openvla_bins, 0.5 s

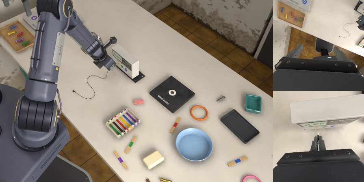R -120 -115 1438, 31 33 89, 66 60 -45, 4. L -482 -336 1219, -1 61 79, 87 40 -30, 110. Base. Camera 1124, 1 -61 -79

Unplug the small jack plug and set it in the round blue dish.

122 127 121 128 128 128 1 128 128 128 128 128 128 255 128 128 128
